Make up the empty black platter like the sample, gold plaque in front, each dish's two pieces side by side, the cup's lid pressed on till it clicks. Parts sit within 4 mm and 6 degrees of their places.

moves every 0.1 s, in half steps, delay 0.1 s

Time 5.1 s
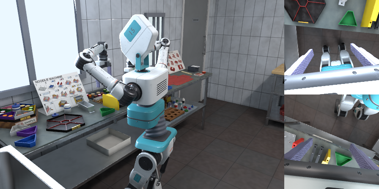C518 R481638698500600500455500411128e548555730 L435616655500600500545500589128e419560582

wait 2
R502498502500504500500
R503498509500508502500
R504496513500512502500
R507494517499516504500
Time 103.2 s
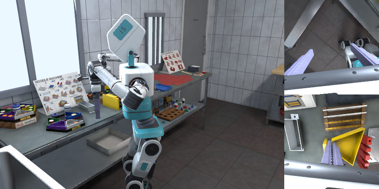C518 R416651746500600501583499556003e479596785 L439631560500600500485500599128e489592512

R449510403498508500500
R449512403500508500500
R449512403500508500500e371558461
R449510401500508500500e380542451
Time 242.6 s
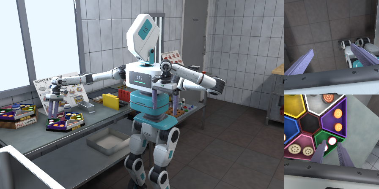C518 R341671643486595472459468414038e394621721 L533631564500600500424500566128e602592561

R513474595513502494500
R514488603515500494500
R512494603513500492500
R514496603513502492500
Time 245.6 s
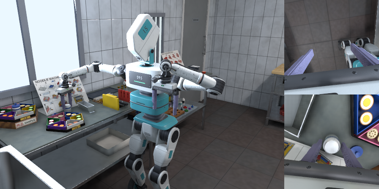C518 R348680705500600500455500411065e407604751 L533631564500600500424500566128e602592561

hold
R500500500500500500497
hold
R500500500500500500497
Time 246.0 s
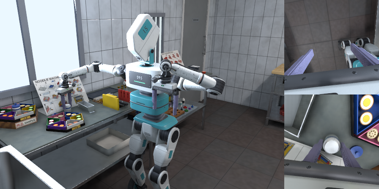C518 R348680705500600500455500411059e407604751 L533631564500600500424500566128e602592561

hold
R500500500500500500497
hold
R500500500500500500497
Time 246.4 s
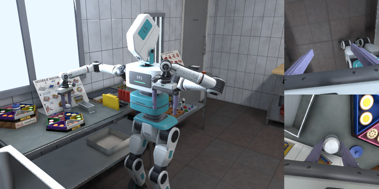C518 R348680705500600500455500411054e407604751 L533631564500600500424500566128e602592561

hold
R500498500
R500478500
R500456500
R500444500
R500448500
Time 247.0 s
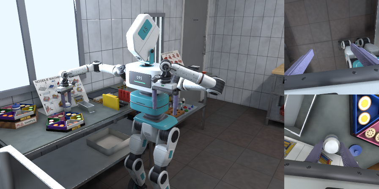C518 R348674705500600500455500411054e407604752 L533631564500600500424500566128e602592561

R500468500
hold
hold
hold
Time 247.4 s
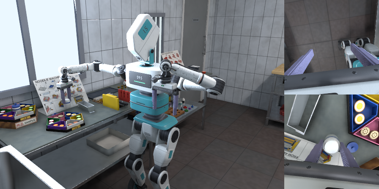C518 R348669705500600500455500411054e407603752 L533631564500600500424500566128e602592561

hold
hold
R500500498
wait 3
R502482486
R507466467
R513464433
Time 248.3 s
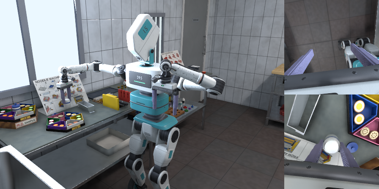C518 R349666703500600500455500411054e406605750 L533631564500600500424500566128e602592561

R519474406
R521484392
R522492390
R524498390
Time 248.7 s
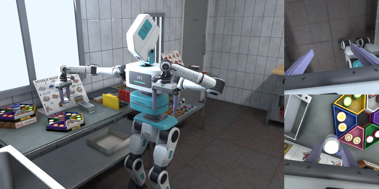C518 R353661683500600500455500411054e398614737 L533631564500600500424500566128e602592561

R524502390e470526418
R521508392e474514419
R521514396e480506424
R517522422e488506446
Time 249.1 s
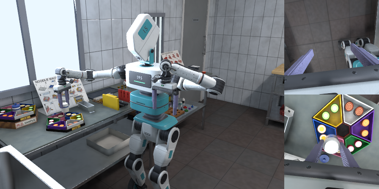C518 R358663659500600501455501411054e393618719 L533631564500600500424500566128e602592561

R510526451
R503518478
hold
hold
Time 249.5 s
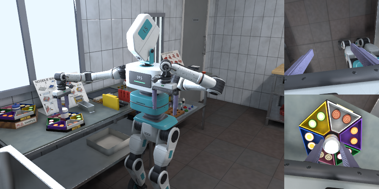C518 R360667649500600500455500411054e392619714 L533631564500600500424500566128e602592561

hold
hold
R502522500
R502542500
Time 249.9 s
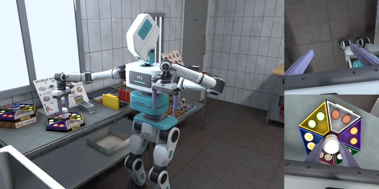C518 R360667649500600500455500411054e393620715 L533631564500600500424500566128e602592561

R502550502500500498500
R500546502
R500530500
R500512498500500500510
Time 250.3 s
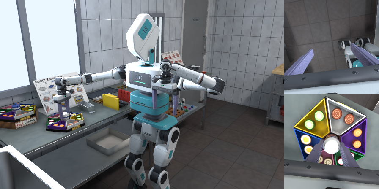C518 R360678650501600500455501411054e393623716 L533631564500600500424500566128e602592561

R500502500
R500502500
hold
hold
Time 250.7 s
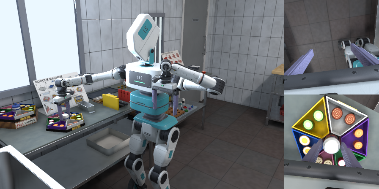C518 R360678650501600500455501411064e393623716 L533631564500600500424500566128e602592561

hold
hold
R500478500
R497454504
R480444523
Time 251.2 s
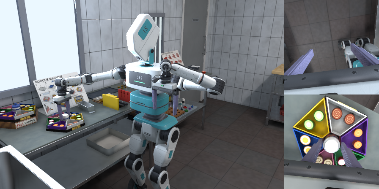C518 R360674650501600500455500411064e393621715 L533631564500600500424500566128e602592561

R460450546500500500462
R443472566
R433494576
R428510582
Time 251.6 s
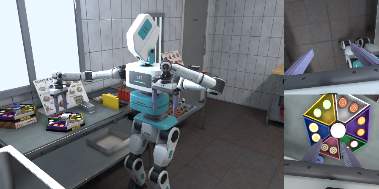C518 R349667663501600500455500411054e393617720 L533631564500600500424500566128e602592561

R428516584500500502500
R430522582
R435528577
R450534557
